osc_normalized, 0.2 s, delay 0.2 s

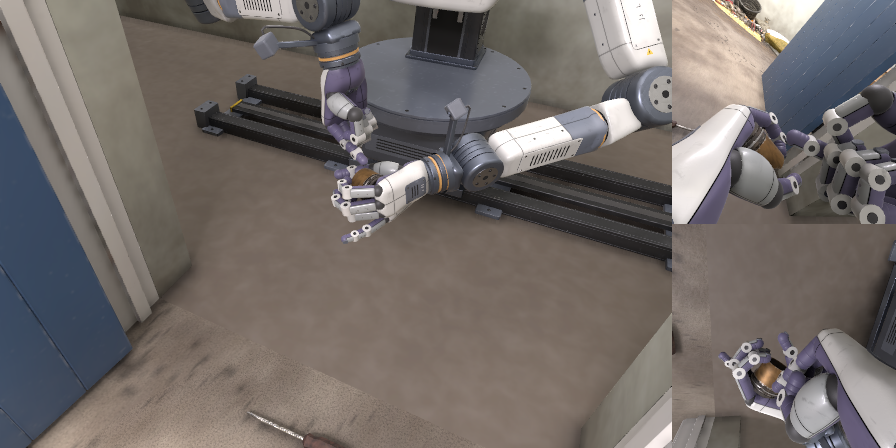R 536 26 349, 41 70 -58, -40 -43 -81, 0, tips 21 44 80, 18 48 125, 6 44 75, -10 40 67, -22 38 60. L 548 -10 299, 7 -98 -17, -100 -7 0, 14, tips 15 -27 124, 22 -52 99, 3 -61 115, -12 -51 95, -37 -120 88. Base. Camera 1093 230 746, -68 -30 -67, -41 91 1

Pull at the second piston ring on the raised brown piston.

[-0.002, 0.004, -0.007, 0.000, 0.000, 0.000, 1.00, 0.000, 0.000, 0.000, 0.000, 0.000, 0.000, 0.000, 0.000, 0.000, 0.000, 0.000, 0.000, 0.000, 0.000, 0.000, 0.000, 0.000, 0.000, 0.000, 0.000, 0.000, 0.99, 0.000, 0.000, 0.000, 0.000, 0.000, 0.000, 0.000, 0.000, 0.000, 0.000, 0.000, 0.000, 0.000, 0.000, 0.000, 0.000, 0.000, 0.000]
